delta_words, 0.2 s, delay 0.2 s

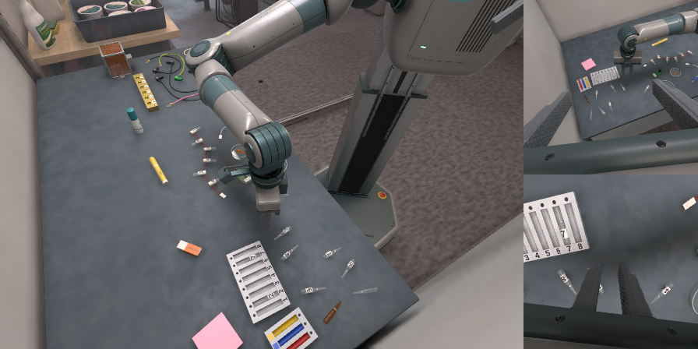R 18 595 333, 0 100 -1, -8 1 100, 25. L 368 153 342, -74 64 -19, -26 -1 97, 128. Camera 652, 1 78 62, 100 -2 0

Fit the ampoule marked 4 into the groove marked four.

R right 21 down 5 away 93 tipaway 1 cw 21 L near 1 tipaway 0
